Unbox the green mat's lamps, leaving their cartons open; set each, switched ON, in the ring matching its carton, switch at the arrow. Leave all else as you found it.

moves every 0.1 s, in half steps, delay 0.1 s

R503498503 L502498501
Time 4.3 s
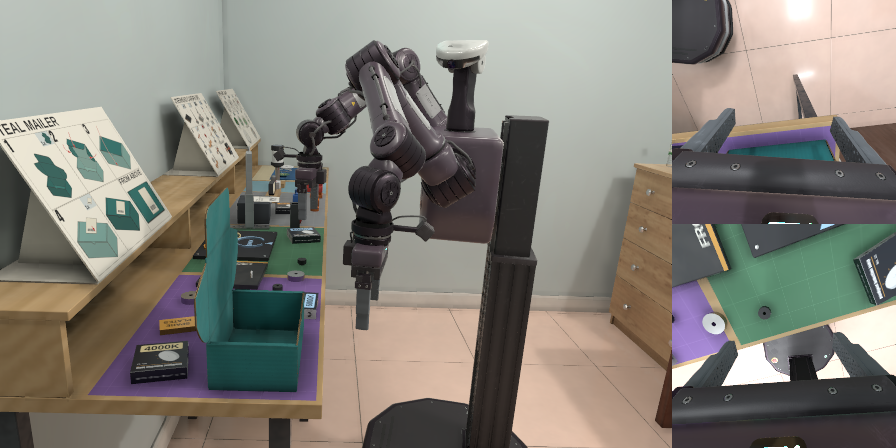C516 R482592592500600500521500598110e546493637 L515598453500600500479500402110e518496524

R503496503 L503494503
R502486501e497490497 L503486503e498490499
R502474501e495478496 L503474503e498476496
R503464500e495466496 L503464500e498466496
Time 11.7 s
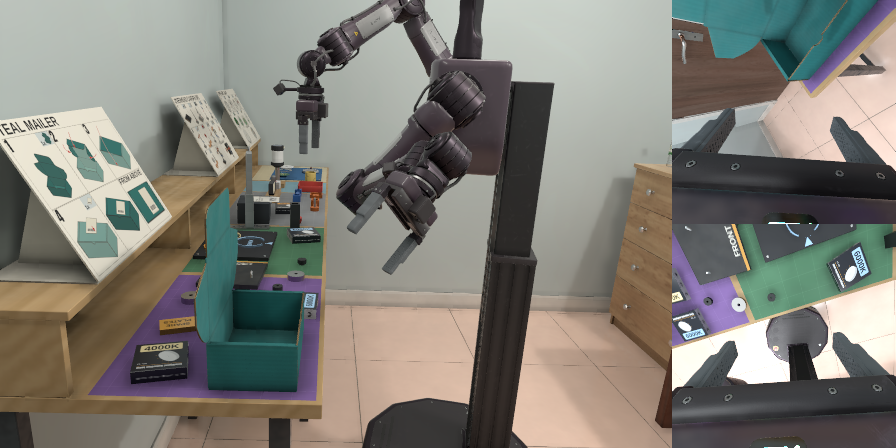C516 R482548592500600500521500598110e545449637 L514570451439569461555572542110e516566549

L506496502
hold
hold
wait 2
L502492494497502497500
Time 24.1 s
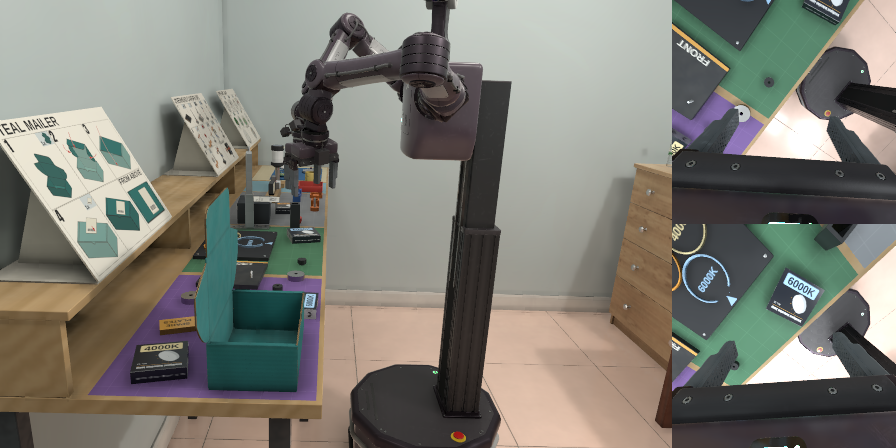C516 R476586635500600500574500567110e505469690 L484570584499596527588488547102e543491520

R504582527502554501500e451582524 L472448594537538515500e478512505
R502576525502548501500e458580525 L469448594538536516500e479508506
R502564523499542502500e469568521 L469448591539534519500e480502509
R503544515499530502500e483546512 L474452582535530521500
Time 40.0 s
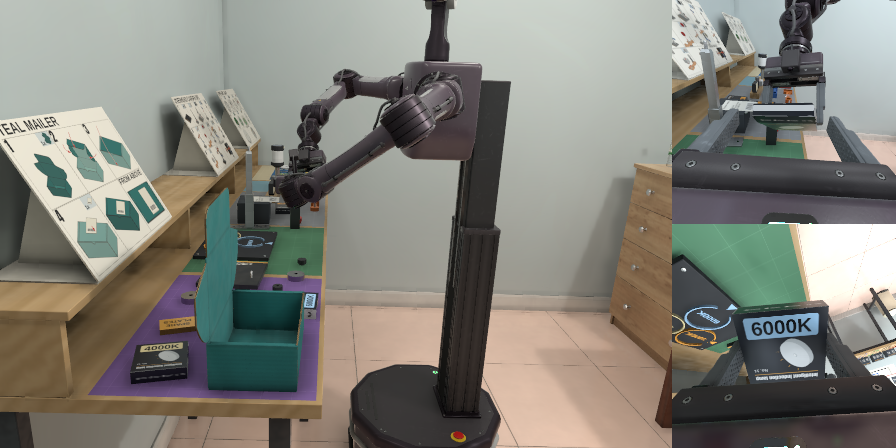C516 R482586638501574433592473471088e511506749 L475571617498516599600500502101e540516518

R571496517515546460500 L520464473436502499500
R565498512515546460500 L517464473436502499500
R550500492515548460500 L517464470436502499500
R536504470516550462500 L515462466436500499500
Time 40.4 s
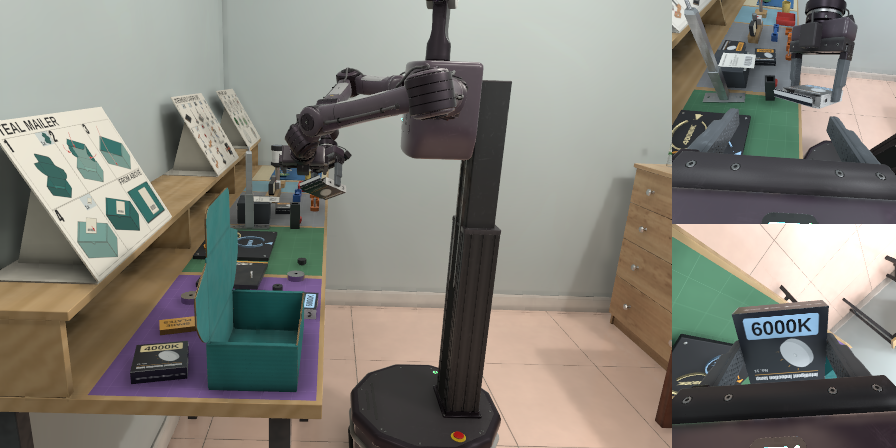C516 R496586639501581441563454438088e511506749 L479564610499560580600500501101e547505516

R522508448517550464500 L515462463436500499500
R512512435515550466500 L516460462436502499500
R506512427514552467500 L517456464436502499500
R504512426514554470500e452504395 L517454467439500499500e449410552
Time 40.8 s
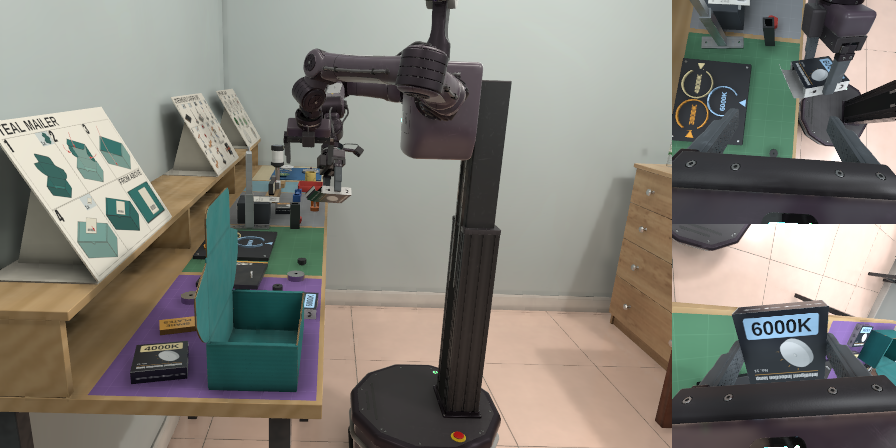C516 R498588625503587451521451415088e499508731 L482555600499590543600500501101e539492520

R503512427516556472500 L517454470442500498500e459396562
R501510430516556472500 L517458473446500499500e471394569
R492508441516556474500 L514468480459500500500e482414563
R479508459515556476500 L507478488474500500500e490442546
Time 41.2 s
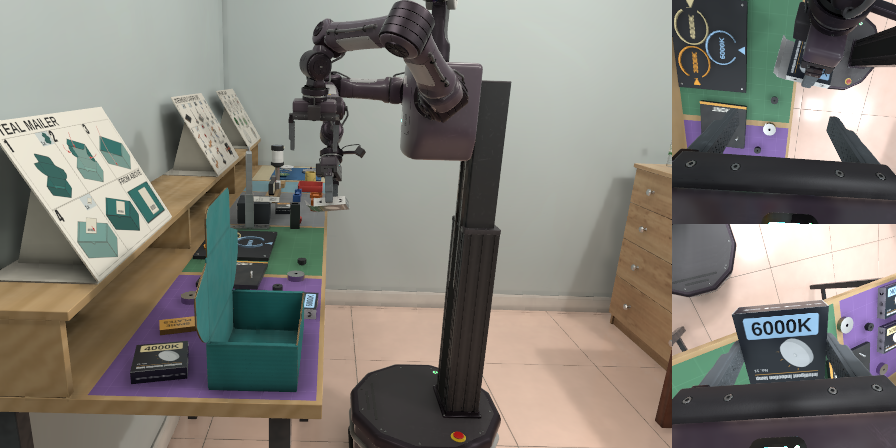C516 R497591609503592461473463411088e492510709 L486547593499600506600500501101e534472533

R461506481515556479500 L504488495487500500500
R446502499515558479500
R439504511517558480500
R439508517517558483500 L502498504
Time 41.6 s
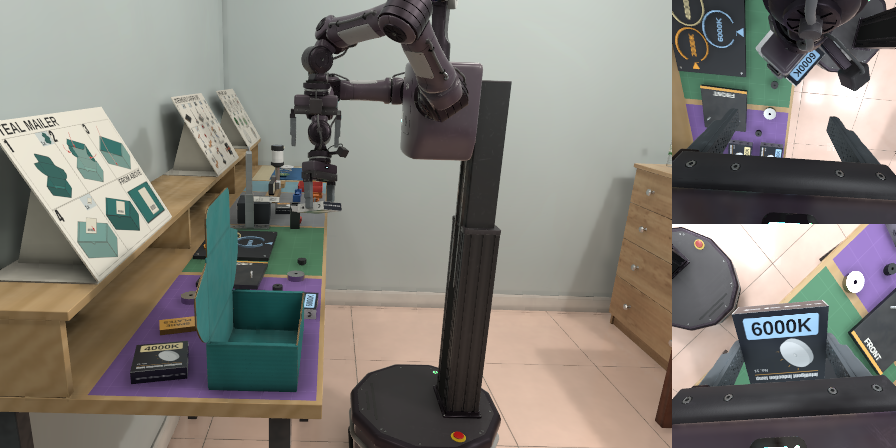C516 R486593608504596471432481429088e492512700 L486546592500600500600500501101e534468536

R451516509516558484500
R464526496514556486500
R480538486512548489500
R494548482508536491500
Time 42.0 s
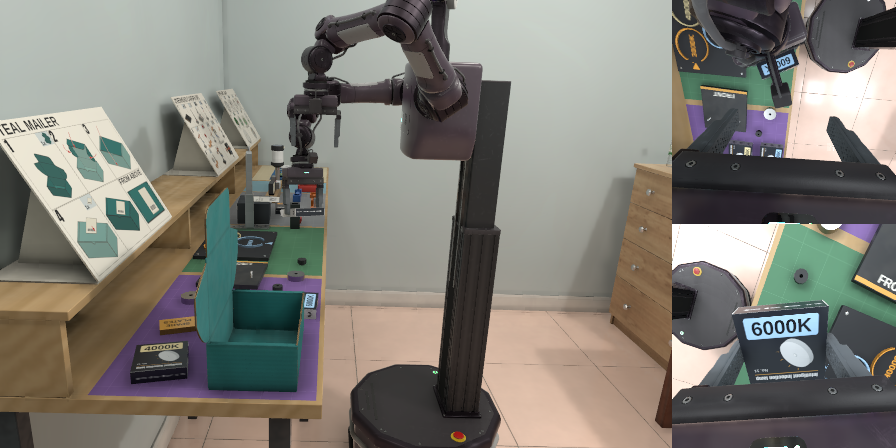C516 R477599607505598480407497462088e493516691 L486546592500600501600500501101e534468536

R499548489496522492500
R500544500482512493500
R500538510470504493500
R499530514461500491500e505548579
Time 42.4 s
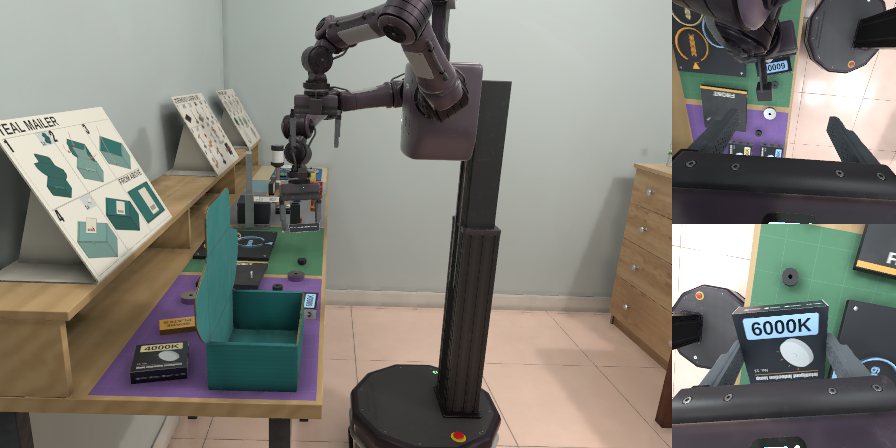C516 R477609605508595469404500473088e493525696 L486546592500600501600500501101e534468536

R497518516458500488500e512544585
R499508514456500487500e519544581
R499496514455500489500e524544574
R497488519455498489500e529538568
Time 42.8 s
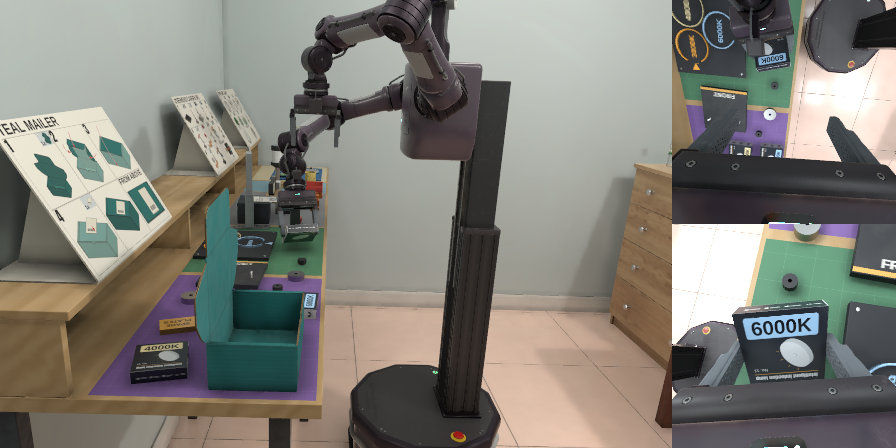C516 R476612609517578440404500473088e497535714 L486546593500600501600500501101e534468536

R496486523456500487500e528534557
R496484523458500488500
R497484519465500492500
R498482512472500493500
